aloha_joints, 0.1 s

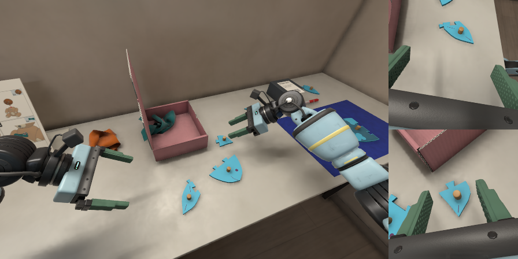R joints 81 31 -44 73 -87 72 -58, 628 -145 75, 13 75 -65, 98 -17 -1, 60. L joints 49 62 -22 135 -86 64 -30, 387 170 143, 15 -75 -64, -98 -18 -1, 110. Torso joints 386. Base. Head 0 46. Camera 203 0 510, 70 0 -72, 0 -100 0
[0.849, 1.081, -0.387, 2.348, -1.502, 1.109, -0.520, 1.00, 1.410, 0.547, -0.764, 1.273, -1.512, 1.260, -1.011, 0.54, 0.386, 0.000, 0.000, 0.000, 0.001, 0.800]

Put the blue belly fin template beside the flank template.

[0.849, 1.081, -0.387, 2.348, -1.502, 1.109, -0.520, 1.00, 1.405, 0.543, -0.766, 1.270, -1.515, 1.254, -1.015, 0.54, 0.386, 0.000, 0.000, 0.000, 0.000, 0.799]
